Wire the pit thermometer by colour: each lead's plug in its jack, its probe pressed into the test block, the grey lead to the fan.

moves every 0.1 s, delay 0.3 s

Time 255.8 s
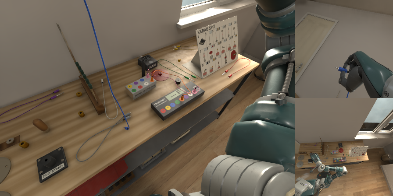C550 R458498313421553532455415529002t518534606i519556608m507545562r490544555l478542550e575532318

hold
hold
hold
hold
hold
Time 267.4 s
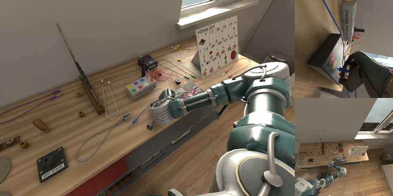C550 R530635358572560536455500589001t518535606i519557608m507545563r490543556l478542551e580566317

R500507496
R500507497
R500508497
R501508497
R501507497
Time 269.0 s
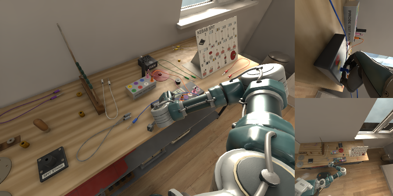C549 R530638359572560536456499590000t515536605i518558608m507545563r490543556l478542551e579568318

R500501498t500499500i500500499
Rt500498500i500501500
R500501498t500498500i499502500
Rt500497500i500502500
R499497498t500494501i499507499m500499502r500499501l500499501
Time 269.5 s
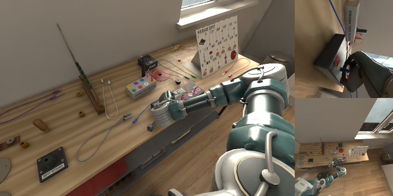C550 R530638358572560536455500589002t515535605i518558609m507545563r490543556l478542551e580567317

R499493498t501491502i499511499m500499505r500497503l500500503
R497488498t502494501i499508499m500498507r500498506l500499504
R496484498i500503500m500499507r500499504
R494480497499500501500m500500506r500500503l501498505
R492477496498499503500r500500502l501498503
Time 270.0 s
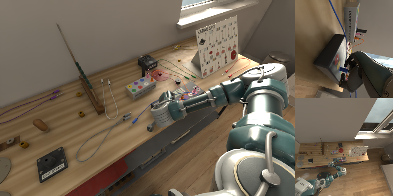C550 R530637357572560535455501589014t515527607i517568608m507544566r490541558l478541553e579567317

R489475494497498507500i500499500r500500502l501499503
R485476493495497510500m500500501r500500502l500500502
R482479492492496514500r500500502
R479485492489494518500r500500502
R476491491487493522500r500500502
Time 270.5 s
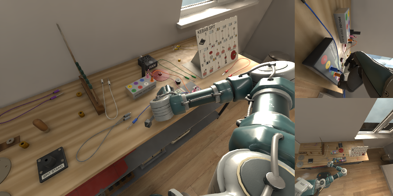C550 R525625356566567535453501588015t517526606i517568608m507544573r490540563l479539558e583563315

R474497490484493524500
R473501489482492526500
R473505489481492526500
R473509489480492526500
R473512489479492525500
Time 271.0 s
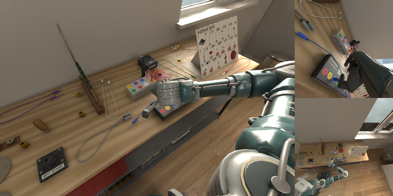C550 R513622352537590523444502583015t517526606i517568608m507544574r490540566l478539559e589559309

R475514490479491524500
R476517490478491523500
R479520491479493521500e495501507
R481522492481494519500
R484521494484495515500
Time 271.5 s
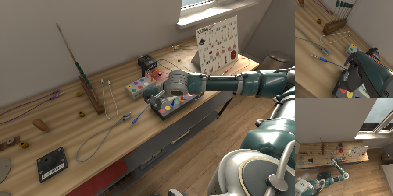C550 R498628345494599492431502572015t517526606i517568608m507544574r490540566l478539559e594558304

R488521494487496511500
R491517495491497508500
R494514496494498505500
R497510497497499503500
R499507497
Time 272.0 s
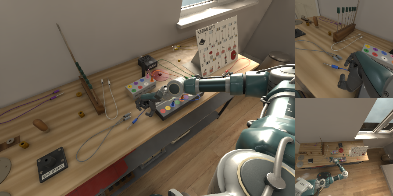C550 R489638341471588462424502564015t517526606i517568608m507544574r490540566l478539559e590561309

R500503498
hold
hold
R495500497
R491501495501501500500
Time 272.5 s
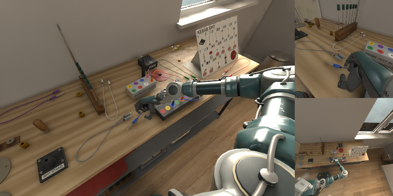C550 R488642341468585459423502563015t517526606i517568608m507544574r490540566l478539559e588564311

R484503493501502500500
R480504491501503500500
R479506492501503501500
R483508493501502501500
R490508495
R496506496501501500500
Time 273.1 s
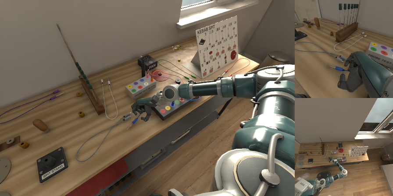C550 R483643339467586460424501565015t517526606i517568608m507544574r490540566l478539559e585564313

R499503498
hold
hold
R499499498
hold
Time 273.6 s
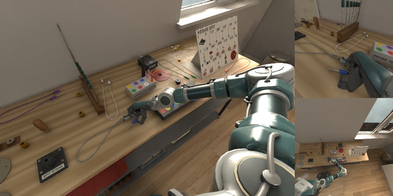C550 R478646338465586462426499567015t517526606i517568608m507544574r490540566l478539559e582566316

R499500498
R499502498
R499504498
R500505498500500499500
R500506498
R499506498e498500502
R499499498
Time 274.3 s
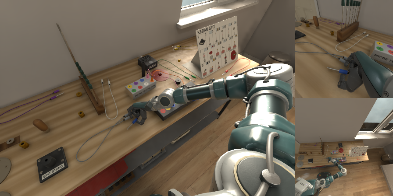C550 R478648338465586462426500567015t517526606i517568608m507544574r490540566l478539559e581566316

hold
hold
hold
hold
hold
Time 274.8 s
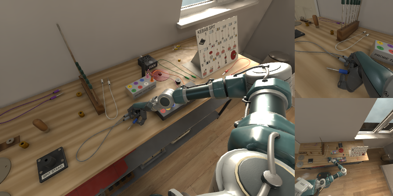C550 R478648338466586462426500567015t517526606i517568608m507544574r490540566l478539559e581566316

R499500498
hold
Ri499501500
R499500498
hold
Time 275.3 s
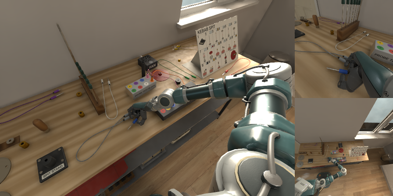C550 R478648338466586462426500567015t517526606i517568608m507544574r490540566l478539559e581566317

hold
hold
hold
hold
R499500497
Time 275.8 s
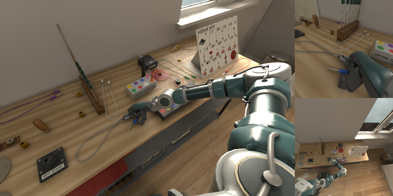C550 R478649338466586462426500567015t517526606i517569608m507544574r490540566l478539559e581566317

hold
hold
Ri500499500
hold
hold
hold
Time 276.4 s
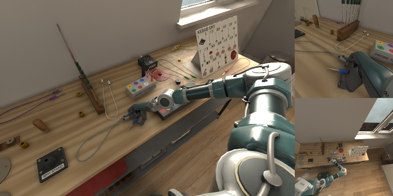C550 R478649337466586462426500567015t517526606i517569608m507544574r490540566l478539559e581566317

Rt501505500i501495500
hold
Ri501495500
Rt500502500i500495500
Rt500501500i500495500
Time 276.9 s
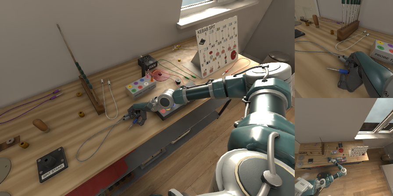C550 R478649337466586462426500567012t517528606i518566608m507544574r490540566l478539559e581566317

Rt500502500i500495500
Rt500503500i501495500
Rt500504500i501495500
Rt500504500i501495500
Rt500502499i500497499
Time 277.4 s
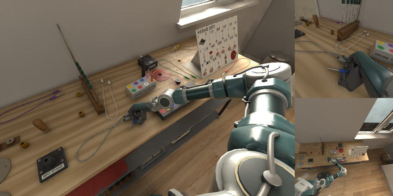C550 R478649337466586462426500567004t518532607i518558608m507544574r490540566l478539559e581566317

R498500498t501509495i501491495m500500498r500500498l501500498
Rt502515491i503486490m500500497r500500497
R499500498t502517490i504484489m500500497l501500497
Rm500500497r500500497
Rm500500497r500500497l501500498
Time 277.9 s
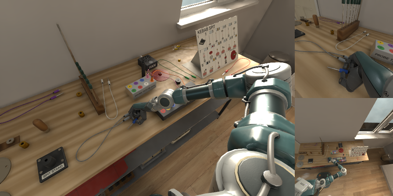C550 R478649337466586462426500567001t518533607i518556609m507544573r490540565l479539559e580566317

R499501498t501513493i503487492m500500497l501500498
Rt500509496i502491495m500500497r500500497l500500498
R499500498t500508496m500500497l500500498
Rm500500497r500501497l500500498
Rt500509496m500500497l500501498
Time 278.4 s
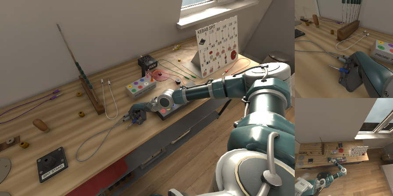C550 R478649337466586462426500567001t518534607i518556609m507544568r490540561l479539555e580566317

R499500498t500510495i501490494l500501498
Rm500501498r499501499
Rl500501499
Ri502489494r500501499
Rt501511495r500501499l500501499
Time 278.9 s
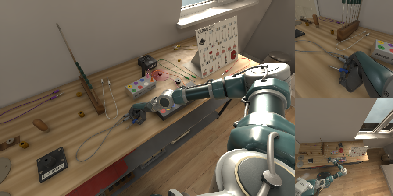C550 R478649337466586462426500567001t518534607i518556609m507545563r490541557l478541552e580566317

Rt501512494i503489493
R499498498t501513493i503487492r500502499
R499495498t501515492i503486491
R500487499t501516491i503485490
R500479500502499499500
R502468502504498496500
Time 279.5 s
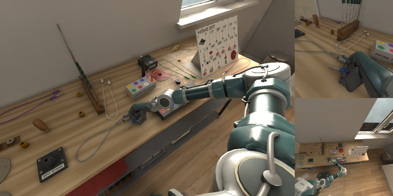C550 R478649337466586462426500567001t518534607i518556609m507545563r490543556l478542551e580566317

R503460504506498494500
R504458506507498494500t502517490i503484489
R504463505507498494500
R504468505507497494500
R504469505507497494500
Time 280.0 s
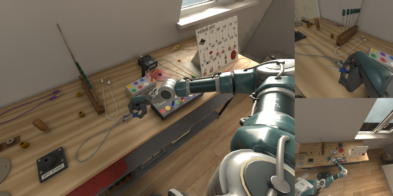C550 R480635339472590467424501565001t518534607i519556609m507545563r490543556l478542551e584561314

R504468505507497494500e504489497
R505466505507498494500e503489498
R505465506508498494500e503490497
R505467505508497493500e502492497
R505467505508497493500
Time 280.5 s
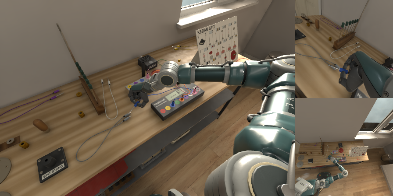C550 R483618343484596478421501562001t518534607i518556609m507545563r490543556l478542551e587556312

R505466506508497494500
R505466506508497494500
R505466506508497494500
R505466506507497494500
R507467506506498495500
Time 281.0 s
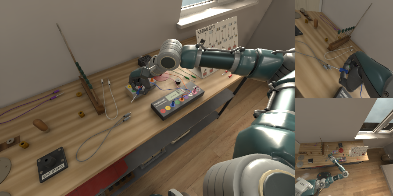C550 R487602347494599490419501559001t518534607i518556609m507545563r490543556l478542551e588552311

R508467506506498495500
R508467506507498495500
R508467506506498496500
R508468506506498497500
R509467506505498497500e501491498
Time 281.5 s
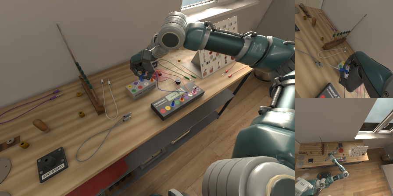C550 R491586351504600502417502556001t518534607i518556609m507545563r490543556l478542551e587549311

R510468506505498496500e501490498
R510467507505498496500
R510469507504498497500
R511468507504499498500
R511468507504499497500
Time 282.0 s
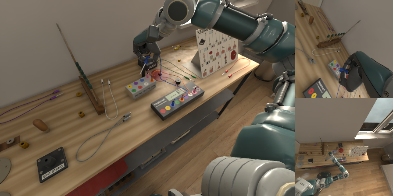C550 R496568356511599513415502553001t518534607i518556609m507545563r490543556l478542551e587543311

R511468506505499497500
R511468506504498497500
R511469506504498498500
R511468507504499498500
R511469507504499497500
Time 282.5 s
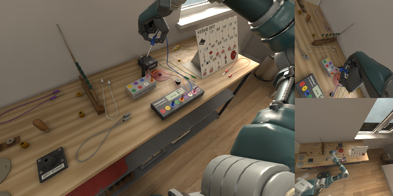C550 R502552360514597520414502551001t518534607i518556609m507545563r490543556l478542551e585540312

R511468507505499497500e496488500
R511468506505498497500
R512467507505499497500
R514463511505498497500
R518459518507498496500
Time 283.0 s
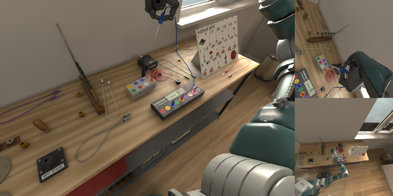C550 R508538364518595526413503549001t518534607i518556609m507545563r490543556l478542551e583536312

R520467525508497496500
R520482531508497496500
R519502538508498496500e502503500
R517518542508498496500
R512525537507498497500
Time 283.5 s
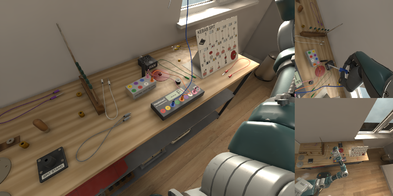C550 R516521374522590537411503546001t518534607i518556609m507545563r490543556l478542551e580530313

R506525528505499498500
R503522522504499499500t501517491i504483489
R502522520504499499500
R501524519504499498500
R498526518504499498500
